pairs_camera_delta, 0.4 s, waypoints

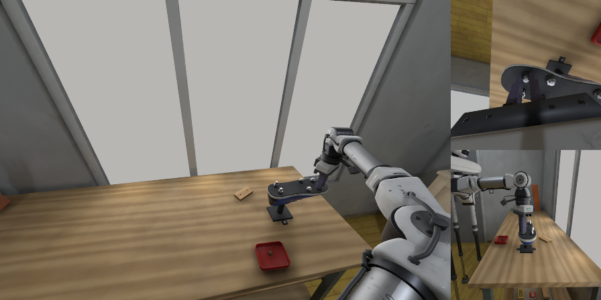R 405 147 650, 1 87 49, -80 30 -52, 15. Base. Camera 629, 0 -87 -49

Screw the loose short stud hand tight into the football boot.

position x=+0 y=+1 z=+0 rotation rx=+0.1 ry=+14.2 rz=+7.9 grip=+15 | base forward=+0 left=+0 turn_left=+0.0
